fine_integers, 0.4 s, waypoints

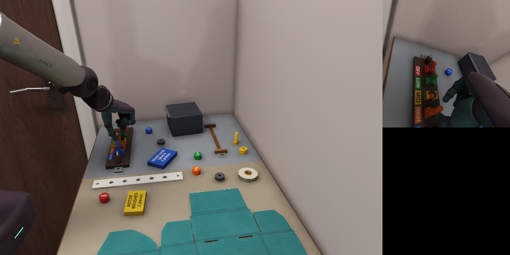R 241 448 70, 0 3 -100, 26 96 3, 12, tips 15 28 124, 15 66 126, 6 43 73, -10 40 66, -22 39 59. Base. Camera 605 -289 483, -16 88 -45, 99 17 -3
24133,44832,7021,4168,31132,399,1157,1522,2801,12428,1523,6573,12559,626,4343,7326,-1014,4034,6570,-2157,3927,5860,0,0,0

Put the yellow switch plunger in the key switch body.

39655,49206,10125,1900,29581,44,1162,1511,2730,12432,1508,6629,12557,626,4361,7354,-1015,4036,6589,-2134,3931,5868,-13,10,0
